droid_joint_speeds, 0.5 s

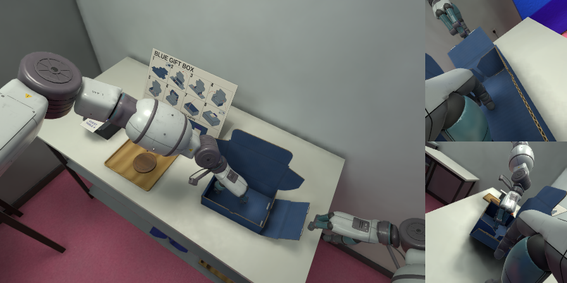R joints 55 47 -45 69 114 -82 -88, 679 -312 96, -1 29 -96, -7 95 29, 24, tips 21 27 153, 22 88 155, 9 54 93. L joints 95 30 -121 90 -72 21 140, 658 5 23, 9 2 -100, -15 99 0, 50, tips 23 -10 154, 21 -106 154, 8 -54 93. Torso joints 554. Camera 264 -98 883, 53 28 -80, 54 -84 7

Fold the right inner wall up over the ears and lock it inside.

[-0.07, -0.09, 0.04, 0.07, 0.16, 0.09, 0.04, 0.80, 0.000, 0.000, 0.000, 0.000, 0.000, 0.000, 0.000, 0.000, 0.000, -0.01, 0.00, 0.00, 0.00, 0.00, 0.00, -0.01, 0.72, 0.000, -0.004, 0.000, -0.001, 0.005, 0.000, 0.000, 0.000, 0.000, 0.000]
